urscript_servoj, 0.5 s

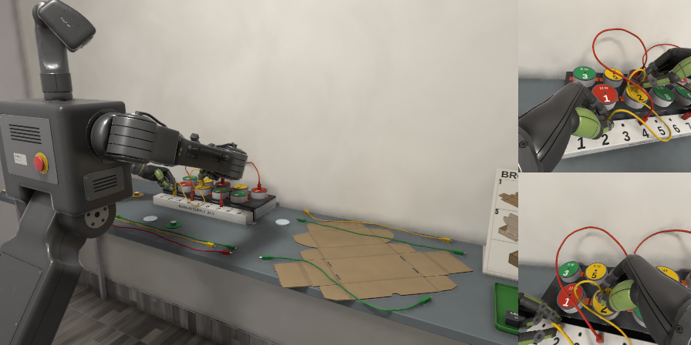R joints 70 12 -82 65 46 -33 88, 649 90 919, 7 68 -73, 99 -10 0, 0, tips 15 37 125, 16 55 126, 6 44 74, -10 40 66, -21 39 59. L joints 45 51 -60 86 79 -25 42, 584 189 876, 9 -73 -68, -99 -12 0, 0, tips 15 -36 125, 16 -56 126, 6 -43 74, -10 -41 66, -21 -39 59. Torso joints 428. Base. Camera -524 -866 1339, 83 49 -26, 51 -86 0
servoj([1.2137, 0.2043, -1.4383, 1.1287, 0.7980, -0.5772, 1.5356]) # right
rq_move(255) # right
set_thumb([0.015, 0.037, 0.125]) # right
set_index([0.016, 0.055, 0.126]) # right
set_middle([0.006, 0.044, 0.074]) # right
set_ring([-0.010, 0.040, 0.066]) # right
set_little([-0.021, 0.039, 0.059]) # right
servoj([0.7907, 0.8829, -1.0428, 1.4934, 1.3834, -0.4433, 0.7394]) # left
rq_move(255) # left
set_thumb([0.015, -0.036, 0.125]) # left
set_index([0.016, -0.056, 0.126]) # left
set_middle([0.006, -0.043, 0.074]) # left
set_ring([-0.010, -0.041, 0.066]) # left
set_little([-0.021, -0.039, 0.059]) # left
set_torso([0.428])
set_base([0.000, 0.000, 0.0000])

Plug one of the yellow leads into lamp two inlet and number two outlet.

servoj([1.1948, 0.2136, -1.4732, 1.0785, 0.8445, -0.4448, 1.4045]) # right
set_thumb([0.017, 0.057, 0.118]) # right
set_index([0.019, 0.036, 0.118]) # right
set_middle([0.006, 0.044, 0.070]) # right
set_ring([-0.010, 0.040, 0.062]) # right
set_little([-0.020, 0.040, 0.056]) # right
servoj([0.7297, 0.8488, -0.9873, 1.4058, 1.6438, -0.4144, 0.3392]) # left
rq_move(254) # left
set_thumb([0.017, -0.052, 0.119]) # left
set_index([0.019, -0.042, 0.120]) # left
set_middle([0.006, -0.043, 0.069]) # left
set_ring([-0.010, -0.041, 0.060]) # left
set_little([-0.020, -0.039, 0.056]) # left
set_base([0.000, 0.000, 0.0001])
